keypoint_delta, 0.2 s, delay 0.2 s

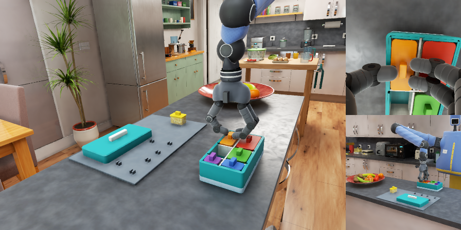R 166 317 652, 3 100 -1, 85 -3 -53, 16, tips 0 -20 157, 15 19 159, -15 19 159. Base. Camera 387, -2 34 94, 100 6 0

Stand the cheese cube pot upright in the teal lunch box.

R482460535499499507496499489t500500501i500501501m500501501 B500500500
